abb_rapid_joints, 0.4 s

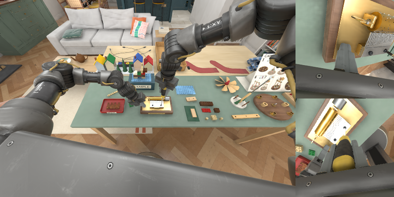R joints 118 -5 -129 96 -47 24 -142, 502 -17 216, 1 0 -100, -47 -88 0, 29. L joints 75 34 -102 105 -45 -10 -18, 486 105 54, 8 -48 -88, 15 -86 48, 0. Torso joints 781. Base. Head 10 54. Camera 120 13 667, 57 10 -81, 17 -98 0
T_ROB_R: MoveAbsJ [118.3,-4.8,-128.6,96.3,-46.8,23.6,-141.7], vmax, fine, tool0;
T_ROB_R: g_MoveTo 28.8;
T_ROB_L: MoveAbsJ [74.7,34.5,-101.6,104.6,-44.6,-9.7,-18.0], vmax, fine, tool0;
T_ROB_L: g_MoveTo 0.0;
Set_torso [781.4];
Set_base [0.0,0.0,0.0];
Set_head [10.0,54.4];

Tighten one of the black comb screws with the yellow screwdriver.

T_ROB_R: MoveAbsJ [114.2,-3.1,-123.5,94.5,-54.0,21.5,-108.2], vmax, fine, tool0;
T_ROB_R: g_MoveTo 0.0;
T_ROB_L: MoveAbsJ [74.2,34.0,-101.9,103.9,-44.3,-10.0,-18.5], vmax, fine, tool0;
T_ROB_L: g_MoveTo 0.5;
Set_head [9.8,54.4];
